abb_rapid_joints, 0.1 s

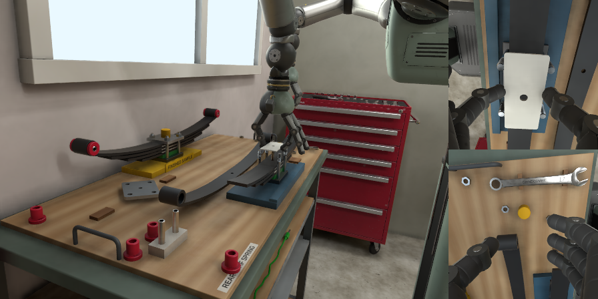R joints 120 53 -129 118 -70 8 -29, 457 -304 191, -1 -1 -100, -100 0 1, 54, tips 0 -37 145, 23 35 147, 0 35 146, -23 35 146. L joints 112 21 -128 128 -54 -1 9, 377 105 130, 0 0 -100, 100 -1 0, 40, tips 0 31 145, 23 -83 143, 0 -27 146, -23 -86 142. Torso joints 806. Base. Camera 150 967 343, 39 -89 -26, -91 -41 5
T_ROB_R: MoveAbsJ [119.9,53.3,-129.3,118.5,-69.7,8.3,-29.3], vmax, fine, tool0;
T_ROB_R: g_MoveTo 53.9;
T_ROB_R: Set_thumb [0.0,-36.7,144.6];
T_ROB_R: Set_index [23.0,34.9,146.6];
T_ROB_R: Set_middle [0.0,34.9,146.5];
T_ROB_R: Set_ring [-23.0,34.9,146.4];
T_ROB_L: MoveAbsJ [111.8,20.9,-128.3,128.1,-53.9,-1.1,9.4], vmax, fine, tool0;
T_ROB_L: g_MoveTo 40.3;
T_ROB_L: Set_thumb [0.0,30.7,144.7];
T_ROB_L: Set_index [23.0,-82.7,143.1];
T_ROB_L: Set_middle [0.0,-27.2,146.3];
T_ROB_L: Set_ring [-23.0,-86.2,141.5];
Set_torso [806.4];
Set_base [0.0,0.0,0.0];

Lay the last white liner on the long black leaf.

T_ROB_R: MoveAbsJ [120.1,53.3,-129.2,118.5,-69.9,8.5,-29.2], vmax, fine, tool0;
T_ROB_R: g_MoveTo 55.1;
T_ROB_R: Set_thumb [0.0,-37.2,144.7];
T_ROB_R: Set_index [23.0,36.0,146.6];
T_ROB_R: Set_middle [0.0,36.0,146.5];
T_ROB_R: Set_ring [-23.0,36.0,146.4];
T_ROB_L: MoveAbsJ [111.4,21.6,-127.7,128.2,-54.3,-1.2,8.9], vmax, fine, tool0;
T_ROB_L: g_MoveTo 25.8;
T_ROB_L: Set_thumb [0.0,25.9,143.7];
T_ROB_L: Set_index [23.0,-82.4,143.3];
T_ROB_L: Set_middle [0.0,-19.7,144.7];
T_ROB_L: Set_ring [-23.0,-87.0,140.9];
Set_torso [804.2];
Set_base [0.0,-0.1,0.0];
